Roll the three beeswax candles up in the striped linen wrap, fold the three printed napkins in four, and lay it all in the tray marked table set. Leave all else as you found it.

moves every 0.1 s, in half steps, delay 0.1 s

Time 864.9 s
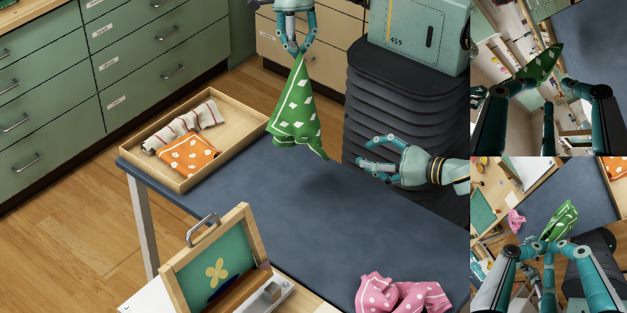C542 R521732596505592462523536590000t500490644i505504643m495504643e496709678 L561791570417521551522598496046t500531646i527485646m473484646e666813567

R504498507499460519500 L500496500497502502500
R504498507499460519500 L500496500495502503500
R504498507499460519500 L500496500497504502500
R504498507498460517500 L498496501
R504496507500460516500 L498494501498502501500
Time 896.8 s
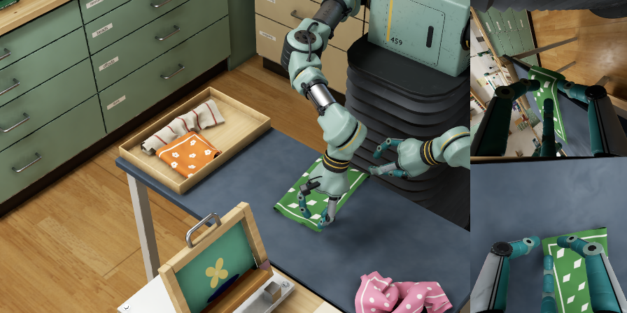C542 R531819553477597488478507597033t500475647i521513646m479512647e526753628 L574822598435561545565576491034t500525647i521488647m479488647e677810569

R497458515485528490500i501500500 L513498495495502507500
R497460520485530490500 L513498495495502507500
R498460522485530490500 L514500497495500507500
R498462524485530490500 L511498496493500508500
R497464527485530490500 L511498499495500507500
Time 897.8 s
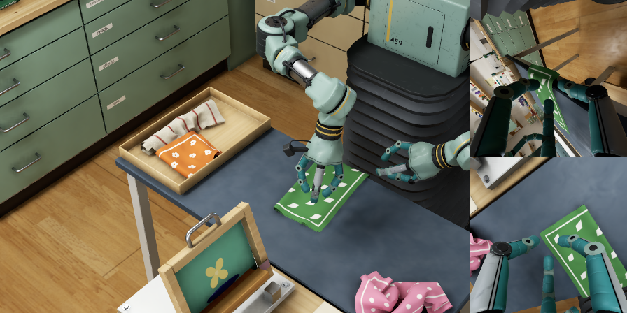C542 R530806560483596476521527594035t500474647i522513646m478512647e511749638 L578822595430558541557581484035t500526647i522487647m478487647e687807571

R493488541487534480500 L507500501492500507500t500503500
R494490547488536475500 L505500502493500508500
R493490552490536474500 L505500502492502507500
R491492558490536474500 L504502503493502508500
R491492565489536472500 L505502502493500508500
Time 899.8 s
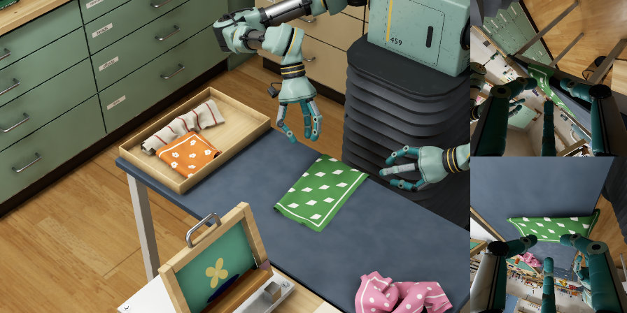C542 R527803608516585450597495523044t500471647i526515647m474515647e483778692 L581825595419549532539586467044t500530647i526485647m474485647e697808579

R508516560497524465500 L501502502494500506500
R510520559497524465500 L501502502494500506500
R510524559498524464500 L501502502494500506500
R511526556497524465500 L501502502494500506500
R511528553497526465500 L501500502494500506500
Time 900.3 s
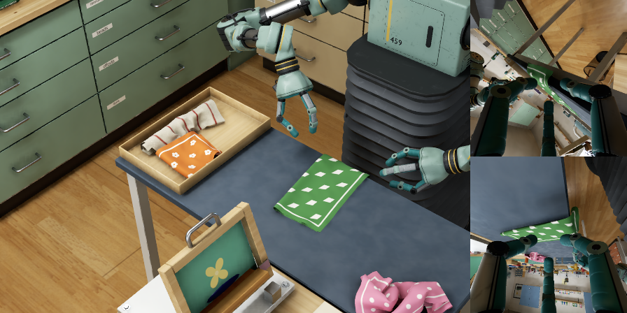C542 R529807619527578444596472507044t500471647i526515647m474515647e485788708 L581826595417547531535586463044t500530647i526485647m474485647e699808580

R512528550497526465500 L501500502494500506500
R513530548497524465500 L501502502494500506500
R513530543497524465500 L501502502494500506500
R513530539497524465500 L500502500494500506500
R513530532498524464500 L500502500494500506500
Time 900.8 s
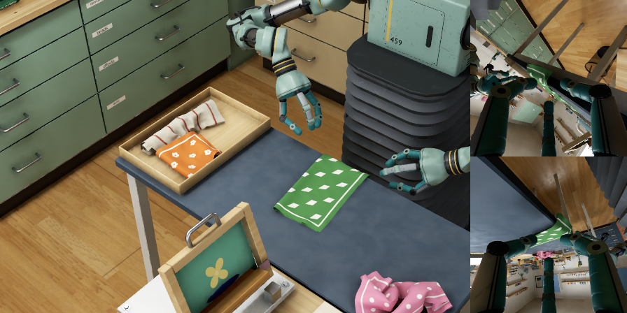C542 R531813629535569437586450492044t500471647i526515647m474515647e491797727 L581827595416545529532586459044t500530647i526485647m474485647e700809582

R513528527497524465500 L501504502492500507500
R514528522493522472500 L501504502492500507500
R514526517488520479500 L500504504491500508500
R517526514485518485500 L498502505491500508500
R519528510484518488500 L495502507489500509500
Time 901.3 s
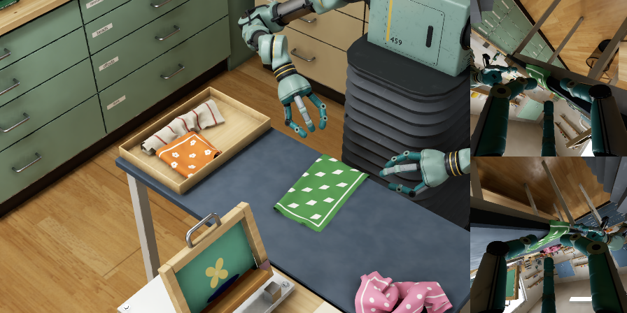C542 R534819633538559429572433482044t500471647i526515647m474515647e500803740 L580828595414543526528585455044t500530647i526485647m474485647e701809584

R522528506482518489500 L494504510489498509500
R521530504482518489500 L492504511489498509500
R523530501482518489500 L491504512489498509500
R524530498482518489500 L489504513489500509500
R524530493482518489500 L490506515491500508500
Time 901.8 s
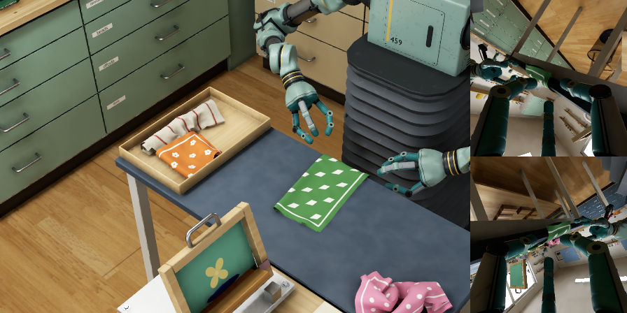C542 R538825634533547418564425482044t500471647i526515647m474515647e512811750 L578829596411540522524582448044t500530647i526485647m474485647e701813587

R523530492484516488500 L490504515491500508500
R517520493488512491500 L492502511
R510510497
R504502500
hold
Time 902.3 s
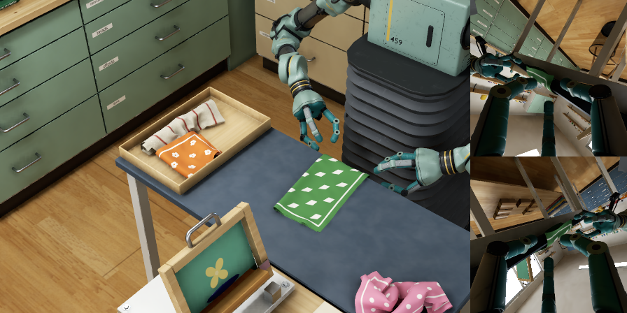C542 R541829632528538412557420484044t500471647i526515647m474515647e524819753 L577830598410537521521581444044t500530647i526485647m474485647e699816591

hold
L501498502
hold
hold
R502498499
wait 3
R506502490t500496500i503502500m497502500 L494502501498500501500t500503500i503498500m497498500
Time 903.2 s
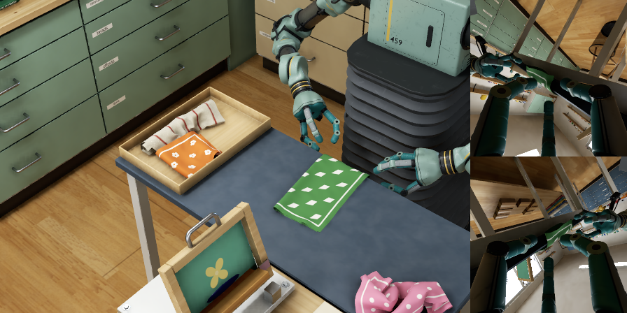C542 R541829632528538412557420484044t500471647i526515647m474515647e525819753 L577830598410537521521581444044t500530647i526485647m474485647e699816591

R510506481t500493500i506504500m494503500 L486506503t500506500i506496500m494496500
R512510473 L481510506t500506500e479518503
R513510470 L477510508e474520503
R513508470 L475508509e472520504
R515504469t500498500i502501500m498501500 L474504510t500502500i502499500m498499500e470524508
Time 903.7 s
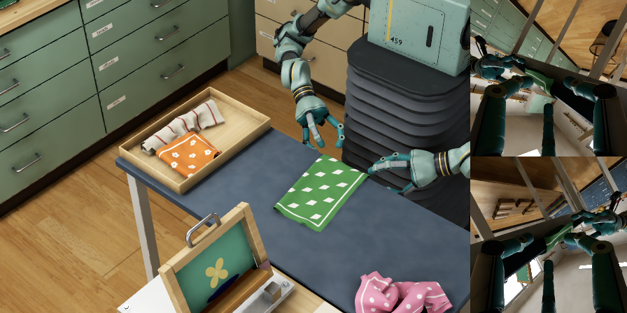C542 R543831627528538412557419484057t500464647i532518647m469518647e526823749 L573832599409537520520580444057t500536647i531482647m469482647e697819591

R516502468 L473500513e465526508
R520500466 L469498515e462530510
R523498464 L466496517e457532510
R523496464 L463496521e456530511
R522494469 L470498519e461526508
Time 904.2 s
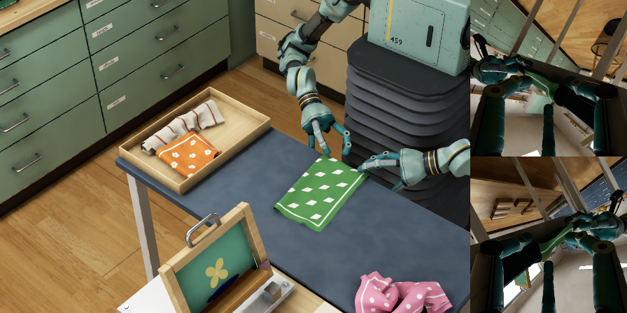C542 R546832620528538412557419484060t500462647i533519647m467519647e529828741 L567832601409537520520580444060t500538647i533481647m467481647e690824593

R517496477t500504500i496498500m504498500 L477496515t500496500i496502500m504502500e469520506
R512494489t500504499i496498499m504498499 L488496511499498498500t500496499i494504498m506504498e481512504
R508494498t500509498i489494497m511494497 L498492508t500497500i497502500m503502500
R506492506t500502499i498499499m503498499 L503490505t500495499i494504498m506504498
R505492509t500506498i493496498m507496498 L507490505t500490498i489506497m511506497
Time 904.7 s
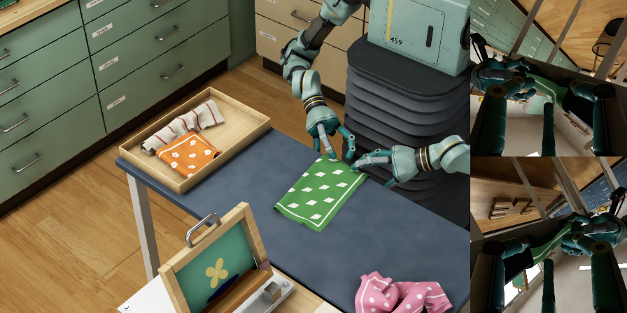C542 R549831617528538412557420484046t500468646i526515645m474515645e530831735 L563832604410538520521580444051t500534646i529483646m471483646e684828594

R503492510t500510497i489493496m511493496 L508490502t500496500i496502500m504502500
R502492508t500515495i482490493m517490493 L508490502t500500501i502499501m498499501
R499492507t500498503i503501503m498501503 L507492501t500497500i496502500m504502500
R498492505t500496503i504502504m496502504 L507492501t500489497i487508495m513508495
Rt500501501i499499501m501499501 Lt500498500i498501500m502501500
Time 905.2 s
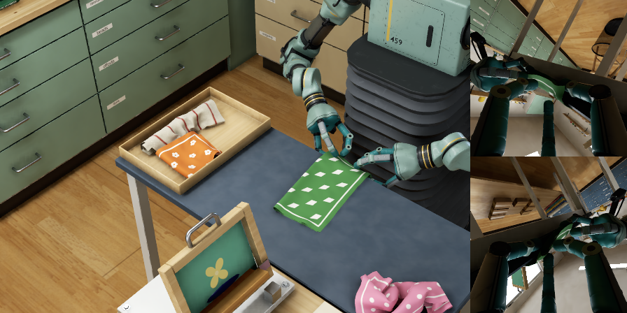C542 R549830618528538412557420484026t500476645i517510643m483509644e530831736 L565830604410538519521580444036t500527646i522487645m478487645e685827594

Rt500498501i505503502m495503502 Lt500503501i505497502m495497502
Lt500506502
hold
Ri503502501
hold
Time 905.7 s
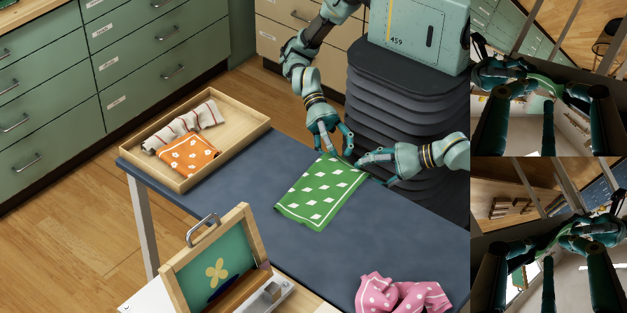C542 R549830618528538412557420484039t500473647i524514647m476513647e530831737 L565830604410538520521580444040t500528646i524486646m476486647e686827594

Rt500505500i496498500m504498500 Lt500496500i496502500m504502500
R499496503 L503496501
R498496505t500505500i495497500 L504496500t500496500i496503500m504503500
R497496506t500504499i495497498m506497498 Li497502499m503502499
R497496506498500501500t500501500i499499500m501499500 L503496498501502502500i500501500m501500500
R496496505t500505500i496498500m504498500 L503498498t500496500i496502500m504502500
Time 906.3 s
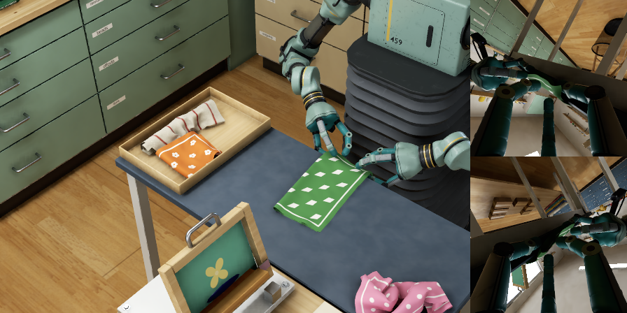C542 R549829619528538412557420484027t500479646i518511646m482510646e530830737 L565829604410538520521580444030t500523646i520489646m480489646e686826594

R496498505m503498501 L504498495
Ri496498500 L503498496500500500500t500496500i496502500
R497500504t500503499i496497498m505497498 L503500496t500496500i496502500m504503500
R497500504t500509496i489493494m512493494 L503500498t500496500i496502500m504503500
Rt500514493i482490490m518490489 L503500498t500496500i496502500m504503500
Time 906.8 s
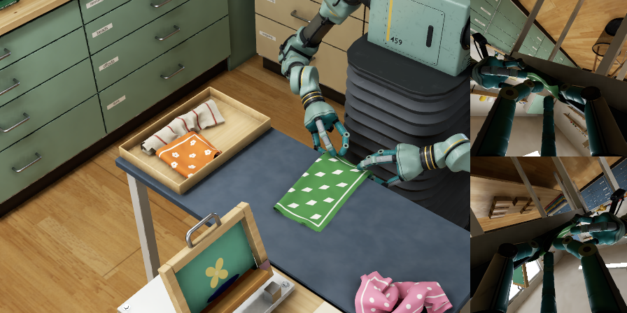C542 R548829619528537411557420484016t500484646i514508646m487508646e530830738 L566830603410538520521580444019t500518646i515491647m485491647e687826593

R497500502t500514493i483491490m517490489 L503500498t500496500i496503500m504502500
Ri488493493m512493492 L503500498t500496500i496503500m504502500
R497500502 Lt500496500i496503500m504502500
L502500499t500496500i495502500m505503500
R499500503 L502502499t500495500i495502500m505503500
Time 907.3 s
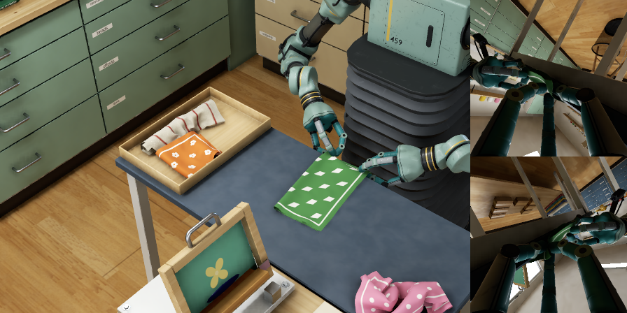C542 R547830620528537412557420484000t500490644i507504642m495504642e529830738 L566830602410538520521580444007t500512646i510495647m490494647e687825593

R499502503t500511495 L502502499t500495500i495503500m505503500
R499502503 L503502498t500494499i495504499m506504499
Lt500493499i494504499m506505499
R499500503i488493493m511492493 L502500499t500497498m506505498
Rt500511494i488492492 Lt500490495i489507493m510508493
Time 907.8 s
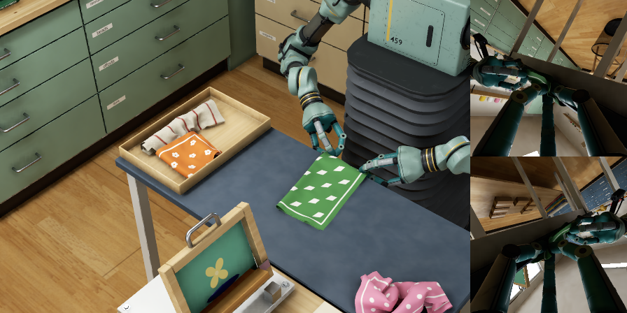C542 R547830620528537411557420484000t500490644i507504642m495505642e529829739 L567831602410538520521580444002t500510649i507495649m495495649e688825593

Lt500483491i481512487m518512487
Ri487492492 Lt500477488i475515481m523515482
Rt500512494 Lt500478488
hold
Rm512492492
Rm512491491
Rt500513493i486492491
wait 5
R501496502502500499500 L501496502
R503486501504500495500 L501486502504500495500
R504476503509500492500 L504474503509500492500
R504464503512500489500 L504464503514500488500
